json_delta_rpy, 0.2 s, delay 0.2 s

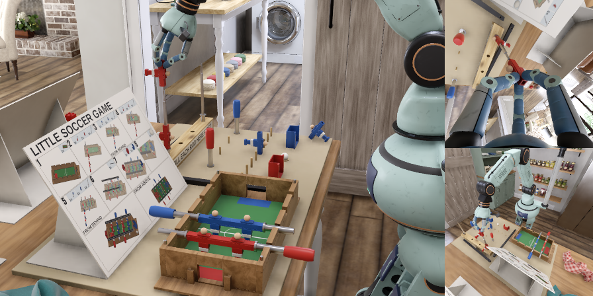R 644 -59 324, 42 0 -91, 91 -3 42, 8, tips 0 -7 146, 12 7 146, -12 7 146. Base. Camera 125 1243 661, 25 -89 -39, -96 -26 -2

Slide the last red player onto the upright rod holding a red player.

{"arm": {"position": {"x": -0.2, "y": 0.0, "z": -4.8}, "grip": 0.00}}
